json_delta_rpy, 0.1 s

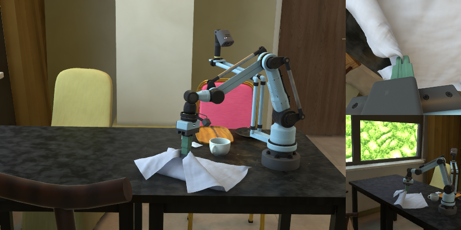R 414 -116 102, 11 4 -99, -92 -37 -12, 2. Camera 1416 1206 717, -56 -79 -27, -82 57 2

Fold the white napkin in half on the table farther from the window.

{"arm": {"position": {"x": -10.6, "y": -4.7, "z": -5.3}, "rotation": {"roll": -0.6, "pitch": 1.5, "yaw": 0.1}, "grip": 0.03}}
